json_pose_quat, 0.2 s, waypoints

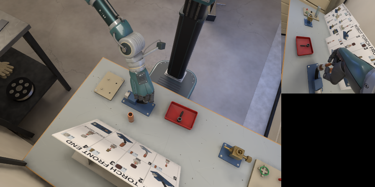R 512 32 152, -1 -1 -100, 63 77 -1, 8, tips 17 30 106, 18 63 108, 6 44 74, -10 39 64, -22 39 59. Camera 801 180 863, -36 -21 -91, -50 86 -1
{"arm": {"position": [0.512, 0.032, 0.152], "rotation": [0.002, -0.336, -0.942, 0.005], "gripper": 0.008, "thumb": [0.017, 0.030, 0.106], "index": [0.018, 0.063, 0.108], "middle": [0.006, 0.044, 0.074], "ring": [-0.010, 0.039, 0.064], "little": [-0.022, 0.039, 0.059]}}

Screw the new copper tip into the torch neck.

{"arm": {"position": [0.513, 0.032, 0.153], "rotation": [0.003, -0.240, -0.971, 0.001], "middle": [0.007, 0.043, 0.074], "ring": [-0.010, 0.039, 0.065]}}
